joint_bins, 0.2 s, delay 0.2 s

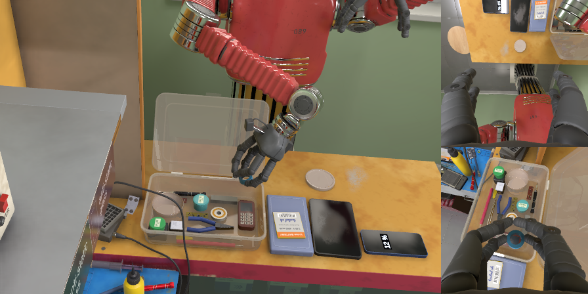R joints 109 5 -112 72 -93 100 49, 604 -107 131, 14 -54 -83, -97 -24 -1, 0, tips 18 -9 144, 18 6 142, -18 24 147, -18 -20 146. L joints 144 35 -97 91 -49 109 -29, 419 169 454, 0 0 -100, 0 -100 0, 126, tips 18 74 147, 18 -74 147, -18 -74 147, -18 74 147. Torso joints 369. Camera 1526 -194 933, -79 3 -62, -3 100 8

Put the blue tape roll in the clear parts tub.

129 141 125 133 124 124 122 0 128 128 128 128 128 128 128 128 128 128 128 128 128 128 128 128 128 128 128 255 128 128 128 128 128 128 128 128 128 128 128 128 128
